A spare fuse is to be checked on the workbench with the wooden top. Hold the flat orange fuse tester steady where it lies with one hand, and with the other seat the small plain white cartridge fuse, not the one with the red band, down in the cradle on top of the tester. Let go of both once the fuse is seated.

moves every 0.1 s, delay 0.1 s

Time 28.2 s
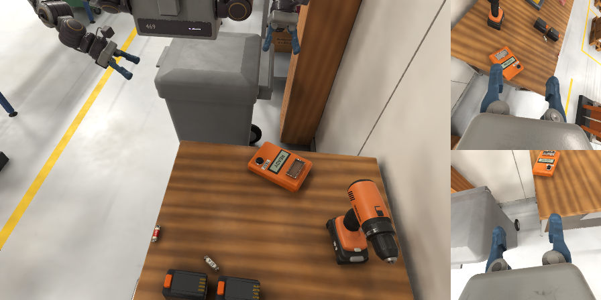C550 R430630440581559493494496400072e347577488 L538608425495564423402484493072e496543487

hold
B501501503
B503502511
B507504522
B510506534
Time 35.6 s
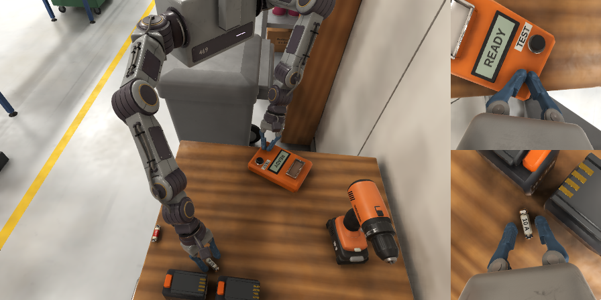C550 R489695314538585463431500428031e448610378 L534688405481587454408500538000e564589458

hold
hold
R500499500
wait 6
R499499501
hold
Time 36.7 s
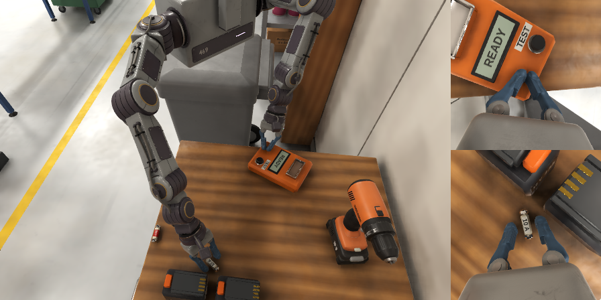C550 R489695313538585463431500428031e448610378 L534688405481586454408500538000e564589458

R499500500
hold
hold
hold
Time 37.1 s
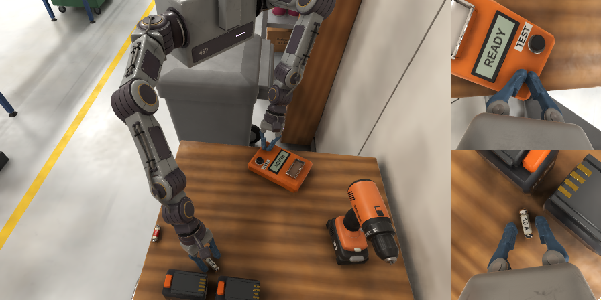C550 R489694313538585463431500428031e447610378 L534688405481586454408500538000e564589458

R500500501500500500470
hold
hold
R499500500
hold
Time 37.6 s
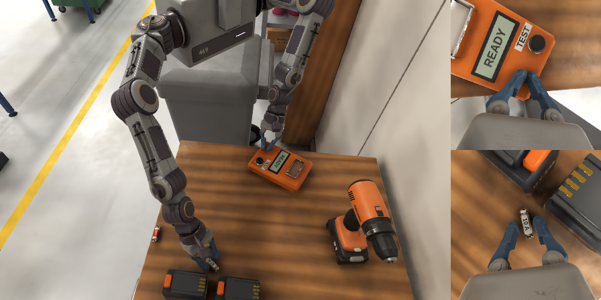C550 R489694314538585463431500428017e447610378 L534688405481586454408500538000e564589458

hold
hold
R500500500
hold
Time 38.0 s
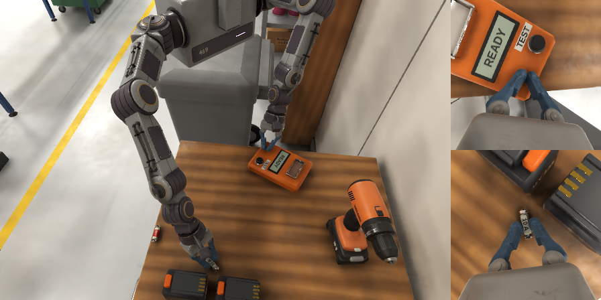C550 R489694314538585463431500428012e447610378 L534688405481586454408500538000e564589458

hold
R500491501
R502481502
R506469506
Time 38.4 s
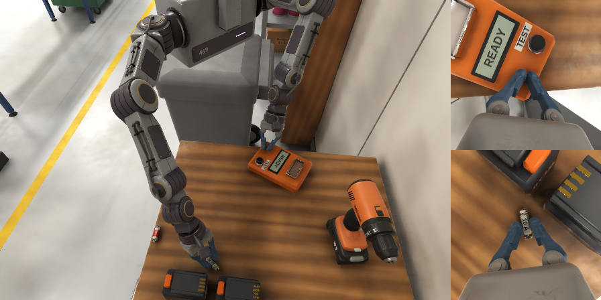C550 R489692314538585463430500428012e446608378 L534688405481586454408500538000e564589458

R511464511500499500500
R516465517500494500500
R520469522501488500500
R523475525501482500500
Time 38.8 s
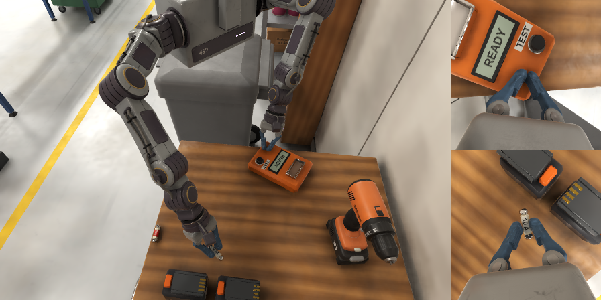C550 R494680319540585465434500424012e443598378 L534688405481586454408500538000e564589458

R525478526501478500500
R527482529500476500500
R529484531500476500500
R531486534500476500500
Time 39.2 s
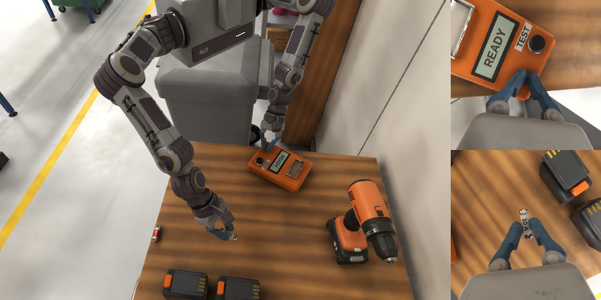C550 R503674328547585476456499410012e443593379 L534688405481586454408500538000e564589458

R533487536501476500500
R535488537501476500500
R536490539501476500500
R537492540500476500500
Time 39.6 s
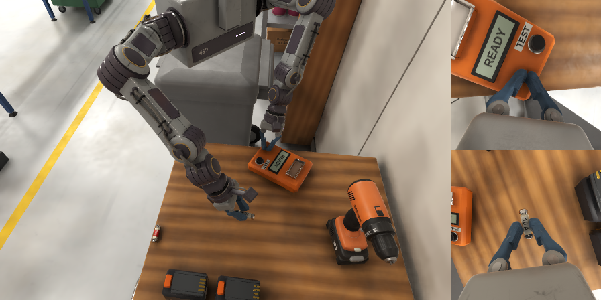C550 R514670340552585491483500402012e447589380 L534688405481586454408500538000e564589458

R537494541500476500500
R537496540500476500500
R537497540501476500500
R536498540501476500500
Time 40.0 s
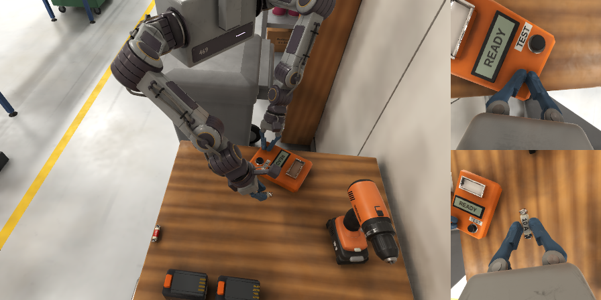C550 R527668353552585505511500401012e456587380 L534688405481586454408500538000e564589458

R534500539501476500500
R533502538500476500500
R532503536500476500500
R529505534500477500500
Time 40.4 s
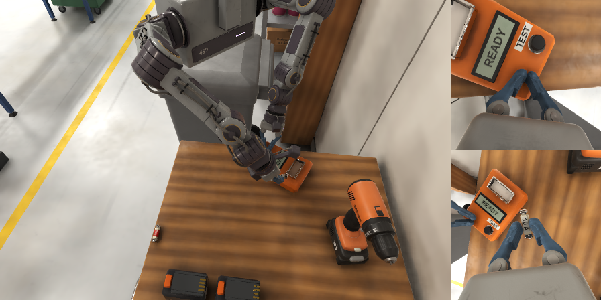C550 R539668366548585520539500408012e467588382 L534688405481586454408500538000e564589458

R527506531500477499500
R524507528500477499500
R522508526500477500500
R519509523500477500500
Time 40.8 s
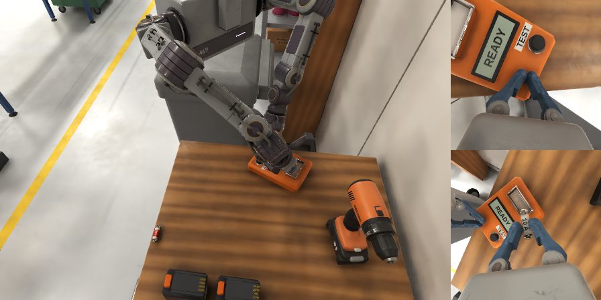C550 R548670376541585533562500422012e478591385 L534688405481586454408500538000e564589458

R517510520500477500500
R514511517500478500500
R512513515500481500500
R509518512500487500500
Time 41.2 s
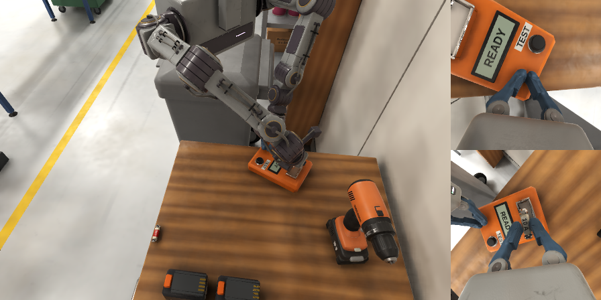C550 R554674382531585542580500441012e487597390 L534688405481586454408500538000e564589458

R507520508
R504516505
R501509502
hold
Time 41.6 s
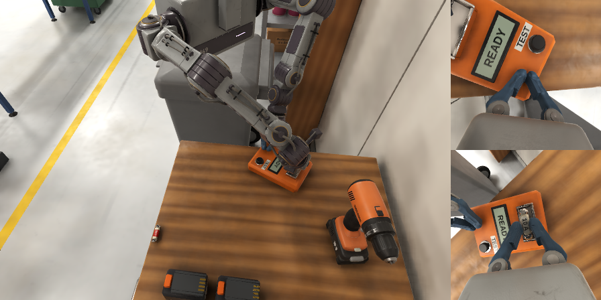C550 R556679385529585544584500445012e491603391 L534688405481586454408500538000e564589458

hold
hold
R500505500
R499509500
R499512500
